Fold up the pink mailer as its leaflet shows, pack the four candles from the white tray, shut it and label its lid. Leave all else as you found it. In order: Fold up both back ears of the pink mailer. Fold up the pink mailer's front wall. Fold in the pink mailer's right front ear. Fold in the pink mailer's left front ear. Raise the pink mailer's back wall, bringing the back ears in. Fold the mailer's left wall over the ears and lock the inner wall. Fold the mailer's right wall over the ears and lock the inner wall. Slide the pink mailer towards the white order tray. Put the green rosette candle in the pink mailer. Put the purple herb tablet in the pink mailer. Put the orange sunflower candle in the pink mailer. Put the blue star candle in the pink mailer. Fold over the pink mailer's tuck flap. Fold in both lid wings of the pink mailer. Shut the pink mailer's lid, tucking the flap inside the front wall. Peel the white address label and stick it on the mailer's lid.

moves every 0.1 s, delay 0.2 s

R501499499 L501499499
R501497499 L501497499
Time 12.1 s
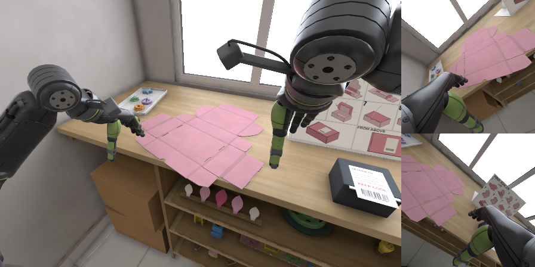C535 R538555322500600499539501592096t515488623i521606624m504606625r487607622l472604602e596518265 L451580352500600499461500408096t515512623i521394624m504394625r487393622l472396602e390577298 E523535

R501492499e499493500 L501492499e500494500
R500486498e499486501 L500485499e500487499
R500480498e500480501 L500479499e500481499
R501476499e499478500 L501475499e500477500
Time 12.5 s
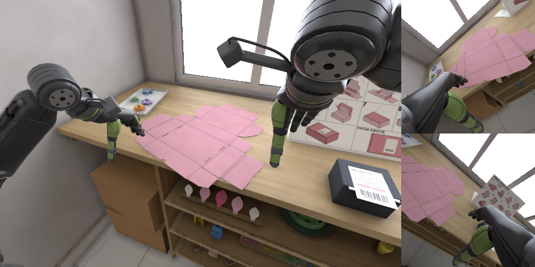C535 R538555322500600499539501592096t515488623i521606624m504606625r487607622l472604602e596518265 L451580352500600499461499408096t515512623i521394624m504394625r487393622l472396602e390577298 E523535

R501473499e498477500 L501473499e500475502
R501476499e499478500 L501476499e500478501
R500477499e499478500 L501477499e500479500
R500478498e499479500 L501477499e500479500
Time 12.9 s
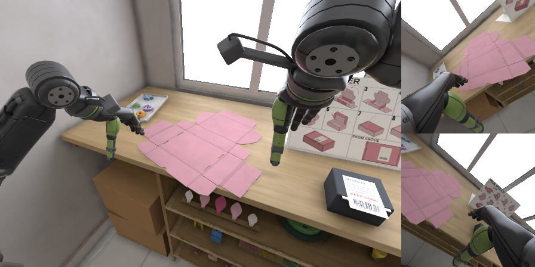C535 R538554322500600499539501592096t515488623i521606624m504606625r487607622l472604602e596517265 L451578352500600499461499408096t515512623i521394624m504394625r487393622l472396602e390576299 E523535

R500480498e500481501 L500479499e500481499
R501479498e500480501 L500479498e500480499
R501477499e499478500 L501477498e500479500
R501478499e499479500 L501478499e500479500
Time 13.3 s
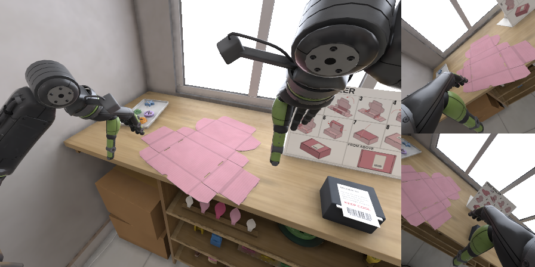C535 R538554322500600499539501592096t515488623i521606624m504606625r487607622l472604602e596518265 L451579352500600499461499408096t515512623i521394624m504394625r487393622l472396602e390576299 E523535

R500480498e499480501 L501479499e500481499
R500479498e500479501 L501478499e500480499
R501479498e500479501 L501478499e500479499
R501482499e500480501 L501482498e499482497
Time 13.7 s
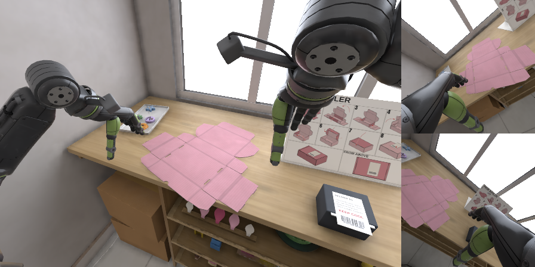C535 R538554322500600499539501592096t515488623i521606624m504606625r487607622l472604602e596517265 L451578352500600499461499408096t515512623i521394624m504394625r487393622l472396602e390576299 E523535

R501488499e500486501 L501488498e499488497
Re500494501
hold
hold
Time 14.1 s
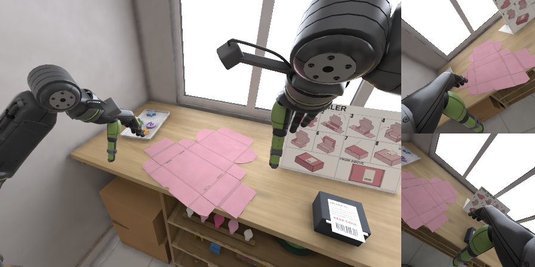C535 R538556322500600499539501592096t515488623i521606624m504606625r487607622l472604602e596518265 L451581352500600499461499408096t515512623i521394624m504394625r487393622l472396602e390577298 E523535

hold
hold
B500502499
L500498499 B501509497
B502519493
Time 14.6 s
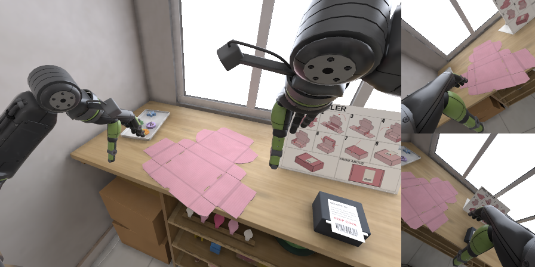C535 R538556322500600499539501592096t515488623i521606624m504606625r487607622l472604602e596518265 L451580352500600499461499408096t515512623i521394624m504394625r487393622l472396602e389577298 E523535

B503529489
R495499501 B503537486
B504544484
B505549481
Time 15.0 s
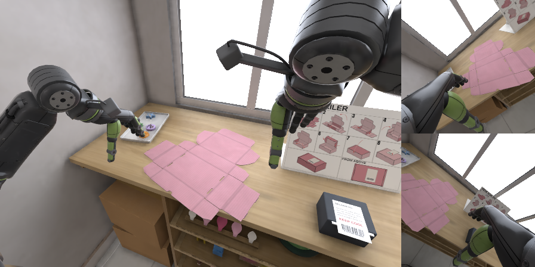C535 R537556322500600499539501592096t515488623i521606624m504606625r487607622l472604602e595518266 L450580352500600499461499408096t515512623i521394624m504394625r487393622l472396602e389577298 E523535

B505553480
B505554479
B505555479
B505553480
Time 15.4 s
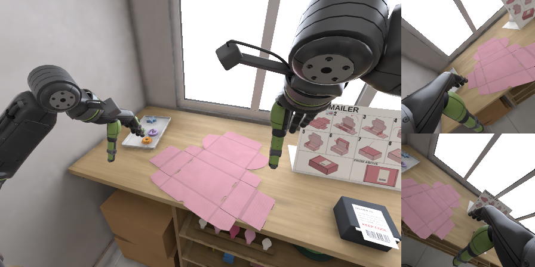C535 R537556322500600499539501592096t515488623i521606624m504606625r487607622l472604602e596518266 L451580352500600499461499408096t515512623i521394624m504394625r487393622l472396602e390577298 E523535

B505550481
B505545483
B504538485
B503530489
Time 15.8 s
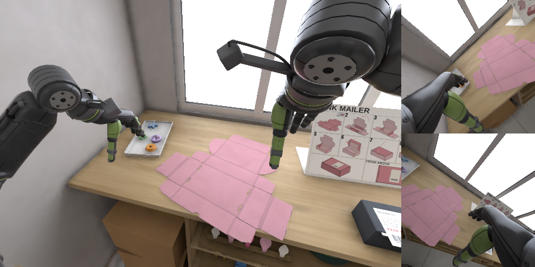C535 R538555322500600499539501592096t515488623i521606624m504606625r487607622l472604602e598518265 L451581352500600499461499408096t515512623i521394624m504394625r487393622l472396602e391577298 E523535

B502521492
B501512496
hold
hold
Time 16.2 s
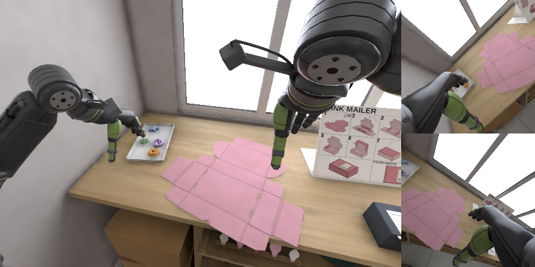C535 R538556321500600499539501592096t515488623i521606624m504606625r487607622l472604602e598518264 L451580351500600499461499408096t515512623i521394624m504394625r487393622l472396602e391577297 E523535

hold
hold
hold
hold
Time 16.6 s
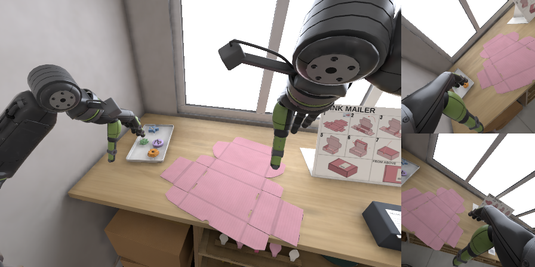C535 R538556322500600499539501592096t515488623i521606624m504606625r487607622l472604602e596518266 L451580352500600499461499408096t515512623i521394624m504394625r487393622l472396602e389577298 E523535

hold
hold
hold
hold
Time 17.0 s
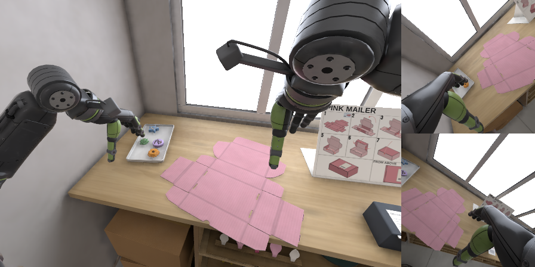C535 R538556322500600499539501592096t515488623i521606624m504606625r487607622l472604602e597518265 L451580352500600499461499408096t515512623i521394624m504394625r487393622l472396602e390577298 E523535

hold
R501501502
R502503507501502501500e500509506
R505507513501503503500e501517510
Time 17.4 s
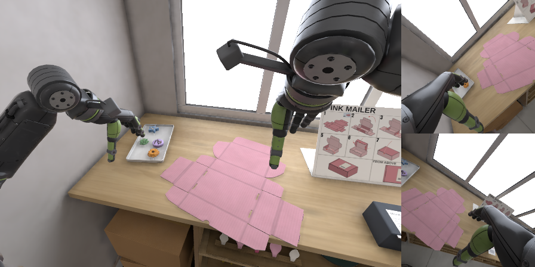C535 R538556322500600499539501592096t515488623i521606624m504606625r487607622l472604602e596518265 L451580352500600499461499408096t515512623i521394624m504394625r487393622l472396602e390577298 E523535

R508511519502504504500e502524513
R510515524502506504500e502531515
R513521527502507505500e500536516
R516527528501509505500e500541515
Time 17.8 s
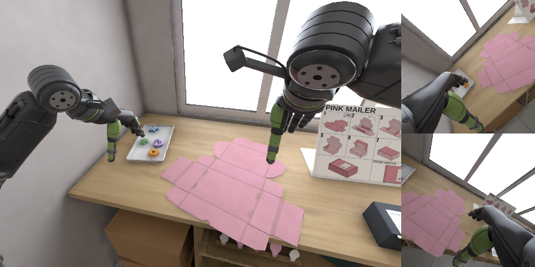C535 R540561331495600501545501589096t515488623i521606624m504606625r487607622l472604602e597529271 L451580352500600499461499408096t515512623i521394624m504394625r487393622l472396602e390577298 E523535

R520533528501511504500e499547514
R523540527500513504500e497550512
R526547523499514503500e497552508
R528551518498514502500e497552503
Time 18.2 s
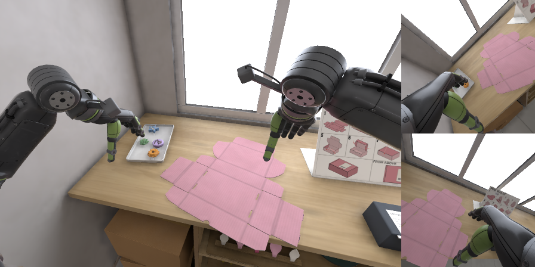C535 R548576344488599503558505581096t515488623i521606624m504606625r487607622l472604602e597549276 L451580352500600499461499408096t515512623i521394624m504394625r487393622l472396602e390577297 E523535

R528554512496515502500e494550501
R527555506495515501500e492548498
R525554501495513499500e492544495
R522550496495511498500e492538494
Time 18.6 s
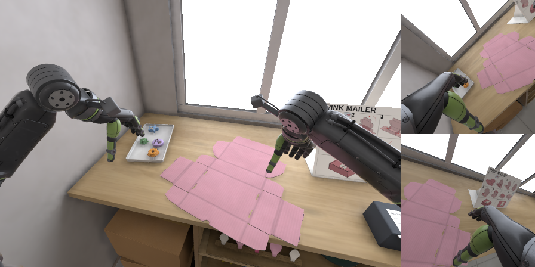C535 R560599350486599500575511566096t515488623i521606624m504606625r487607622l472604602e595571277 L451580352500600499461499408096t515512623i521394624m504394625r487393622l472396602e389577297 E523535

R518543494495510498500e492531494
R514534493496508499500e494524494
R509523493497505499500e496515496
R505511495499503499500e497508498
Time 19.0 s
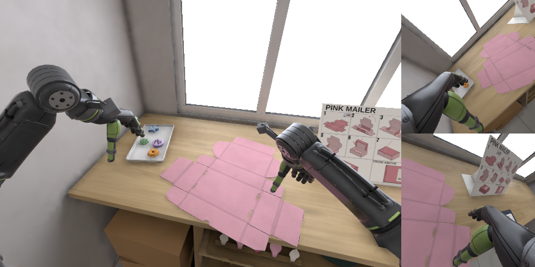C535 R568619348487599494584514553096t515488623i521606624m504606625r487607622l472604602e592585274 L451580352500600499461499408096t515512623i521394624m504394625r487393622l472396602e389577297 E523535

R502503498
R501500499
hold
hold
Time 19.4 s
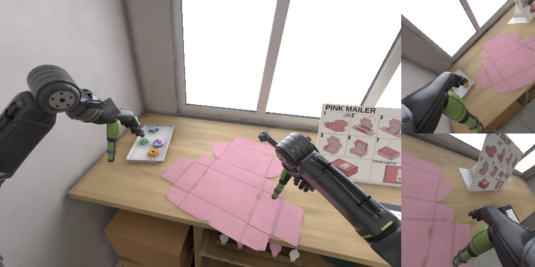C535 R569623347488599493585514550096t515488623i521606624m504606625r487607622l472604602e592587273 L451580352500600499461499408096t515512623i521394624m504394625r487393622l472396602e389577297 E523535

hold
hold
R501498498
R501497497
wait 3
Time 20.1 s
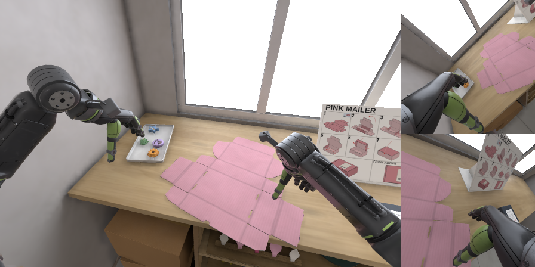C535 R570622347488599493585514550096t515488623i521606624m504606625r487607622l472604602e592587273 L451580352500600499461499408096t515512623i521394624m504394625r487393622l472396602e389577297 E523535

L501499499
L502501503499499499500
L504505508498498497500
L507510514497496495500
L511514520495495494500
L515519524494494494500
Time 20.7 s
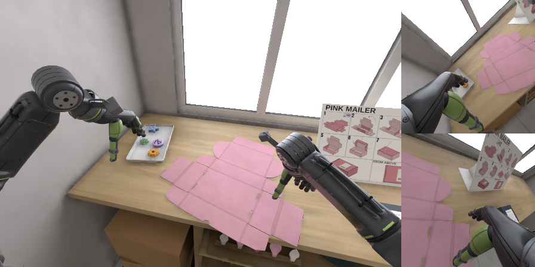C535 R570622347488599493585514550096t515488623i521606624m504606625r487607622l472604602e592587273 L452582355503600497463498407096t515512623i521394624m504394625r487393622l472396602e391579299 E523535

L519523527494493494500e519512516
L523527530494493495500e521510517
L526530531494493496500e525508520
L530533530494493498500e527506521
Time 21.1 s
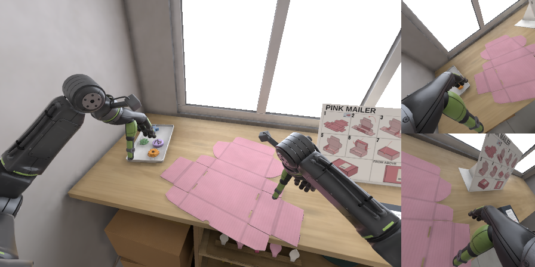C535 R570622347488599493585514550096t515488623i521606624m504606625r487607622l472604602e592587273 L459592366513598488471492405096t515512623i521394624m504394625r487393622l472396602e400583306 E523535

L532534529495493501500e530504522
L533532528497493503500e531500522
L532529526499494504500e532498521
L529525523500495506500e531495519
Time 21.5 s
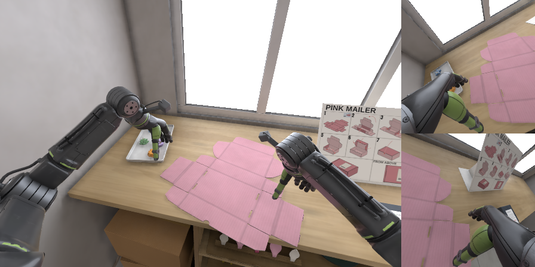C535 R570622347488599493585514550096t515488623i521606624m504606625r487607622l472604602e592587272 L473607379515597480481483403096t515512623i521394624m504394625r487393622l472396602e412585316 E523535

L525521520501496507500e529493517
L520516519503497507500e526492514
L515512516504497507500e522491512
L511507513504498506500e518492509
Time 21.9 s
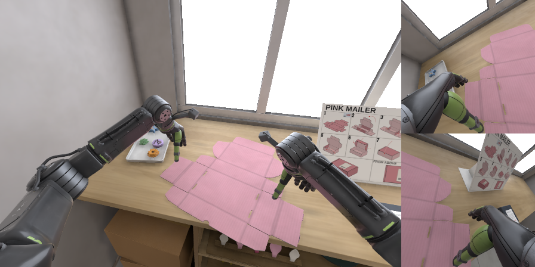C535 R569622347488599493585514550096t515488623i521606624m504606625r487607622l472604602e592587272 L484618390508598480489481402096t515512623i521394624m504394625r487393622l472396602e425582323 E523535

L508504509504498505500e515495507
L505501505503499503500e510496505
L502500502
hold
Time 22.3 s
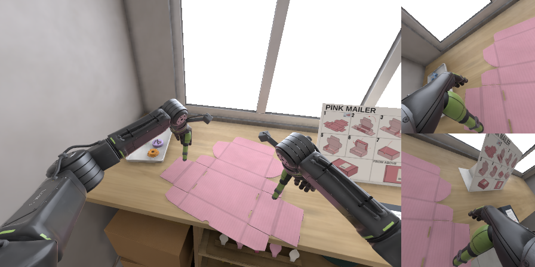C535 R569622346488599493585514550096t515488623i521606624m504606625r487607622l472604602e592587272 L488622395500599485494485401096t515512623i521394624m504394625r487393622l472396602e430579326 E523535

hold
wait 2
L501498498
L501497497
hold
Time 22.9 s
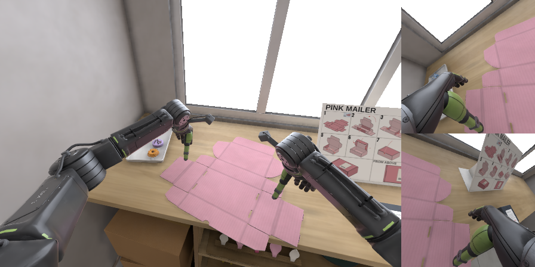C535 R569622347488599493585514550096t515488623i521606624m504606625r487607622l472604602e592587272 L488622396500599486494486401096t515512623i521394624m504394625r487393622l472396602e431579326 E523535

hold
hold
E493508
E475530
E454556
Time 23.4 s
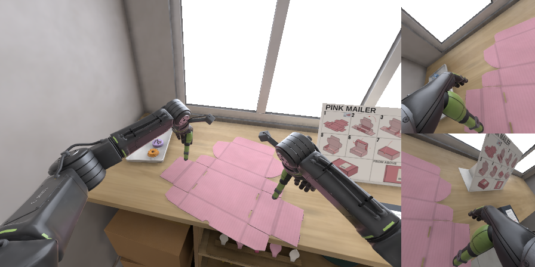C535 R569622347488599493585514550096t515488623i521606624m504606625r487607622l472604602e592587272 L488621396500599486494486401096t515512623i521394624m504394625r487393622l472396602e430579326 E523535

E443570
E451561
hold
hold
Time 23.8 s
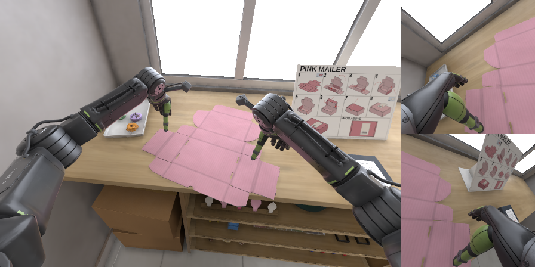C548 R546617360490599491575514565096t515488623i521606624m504606625r487607622l472604602e582582291 L457617393502599486512486402096t515512623i521394624m504394625r487393622l472396602e414574314 E512548

hold
hold
hold
hold
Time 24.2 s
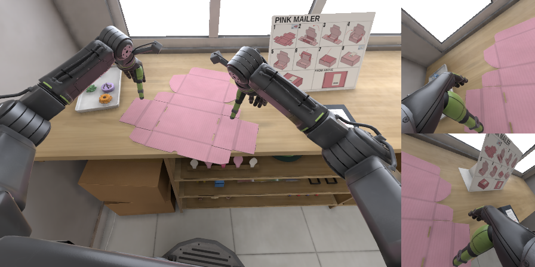C553 R537616364490599490570514570096t515488623i521606624m504606625r487607622l472604602e577581298 L446615391503599486519486403096t515512623i521394624m504394625r487393622l472396602e408573308 E508553

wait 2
Li498500500m500512501r500507501l500501501
Li496500500m500543488r500533498l501518507
Li495500500m501558464r501561474l505549500
Lm502543455r502554453l507562474
Li498500500m502519466r499529452l505542454
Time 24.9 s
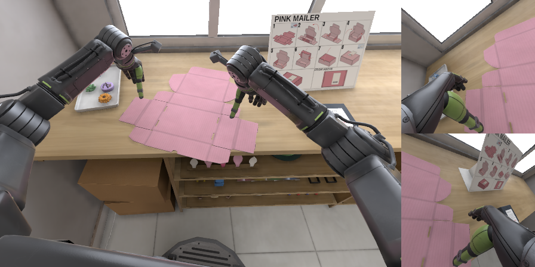C553 R537616364490599490570514570096t515488623i521606624m504606625r487607622l472604602e577581298 L446615391503599486519486403081t515512623i517394624m504438612r490431617l474419609e408573308 E508553

Lm501504486r500507473l502515462
Lm500502493r501501489l500500480
Lm500500495r501500495
Rm500499500 Lr501500498
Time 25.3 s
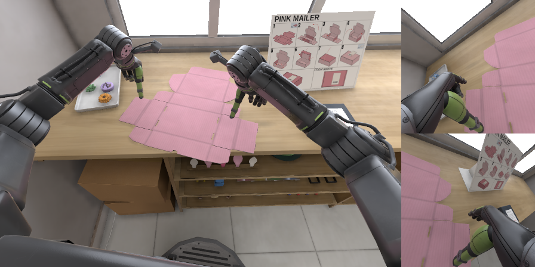C553 R537616364490599490570514570096t515488623i521606624m504606625r487607622l472604602e577581298 L446615391503599486519486403072t515512623i515395624m506456578r489460569l478461563e408573308 E508553

Ri498500500m500488501r500494501l500499500 Lm500500499r501500499l501500499
Ri496500500m500457488r500467498l502482507 Lr500500499
Ri495500500m502442464r502439474l505451500
Rm502457455r502446453l507438474
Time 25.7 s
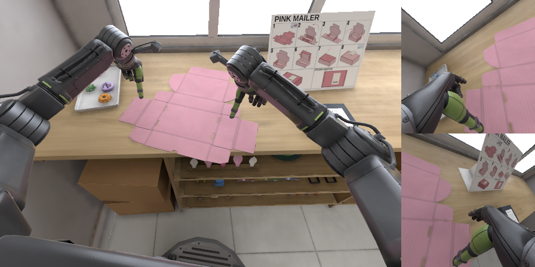C553 R537616364490599490570514570094t515488623i519606624m504588624r487595623l472599605e577581298 L446615391503599486519486403072t515512623i515394624m506456574r490460567l479461560e408573308 E508553

Ri498500500m502481466r504471452l505458454
Rr502493474
Rm500498493r500499492l501500481
Rm500500496r500500495l501500493
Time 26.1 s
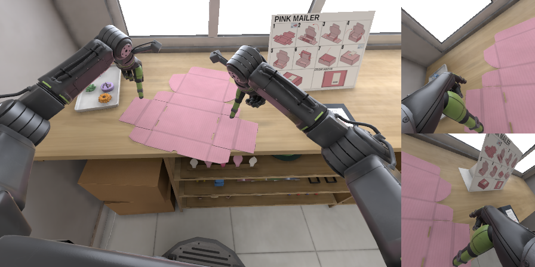C553 R537616364490599490570514570072t515488623i516605624m506544579r490540572l478539567e577581298 L446615391503599486519486403072t515512623i515394624m506456574r490460566l479461560e408573309 E508553

R501507502t500510501i500490501e499498501 L502506502500499501500t500490502i500510502
R503524509501502499500t500512501i500489501e498498501 L503522509501498501500t500488502i500511502
R504535513502503498500t500513501i500487500e492504501 L505535514502498501500t500487501i500513500
R504536513t500510496i500487489r500500499e489510499 L505536514503498501500t500491497i500511493
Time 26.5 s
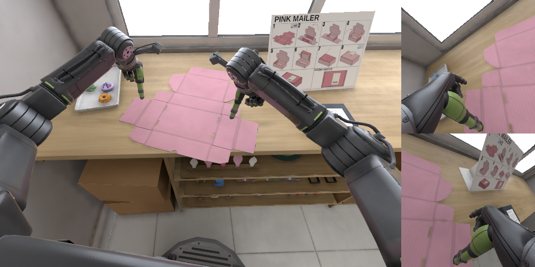C553 R537621366491599491571513570059t515496624i515596625m506544575r490540567l479539560e577580299 L446620393503599487521487403060t515504625i515403626m506456574r490460566l479461560e410574310 E508553

R503533511501501499500t500511490i500486484e488509499 L505532511502498501500t500491492i500511488
R503529509t501512483i501489485 L504528509t500489485i501511484
R502521505t501510486i500497493 L503521506t501490485i501510489
R502510502t500505492i500497497 L502510502t501491489i500503494
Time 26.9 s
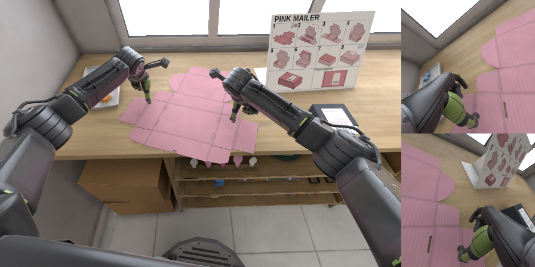C553 R538636371492599492572511568035t516511615i516579610m506544575r490540566l479539560e572584298 L448635399502599489523489403037t516490617i516419613m506456574r490460566l479461560e418579311 E508553

Rt499503497i500497499 Lt500495495i500503498
Ri500498499m500500499
Rt500506499i501495499m500500497r500501498l500501498 Lt500498499l500500499
R500500499t500502500i500499500m500500499r500501500l500501500 L501500499t500499500
